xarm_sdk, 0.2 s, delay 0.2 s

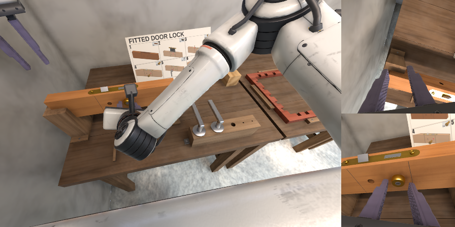R 471 91 159, 82 22 -53, 3 -94 -35, 42. L 571 337 298, 0 0 -100, 46 -89 0, 38. Base. Head -10 53. Camera 143 -12 519, 59 -10 -80, -17 -99 0
right.set_servo_cartesian([470.7, 90.7, 158.7, -146.6, -50.9, -25.3])
right.set_gripper_position(277)
left.set_servo_cartesian([570.8, 336.8, 297.6, 179.9, 0.0, 27.5])
left.set_gripper_position(255)
base.move(0.0, 0.0, 0.0)
head.move(-9.6, 53.2)

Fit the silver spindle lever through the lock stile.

right.set_servo_cartesian([427.4, 47.0, 183.7, -156.4, -44.2, -16.7])
left.set_servo_cartesian([570.5, 336.6, 298.0, 179.9, 0.0, 27.5])
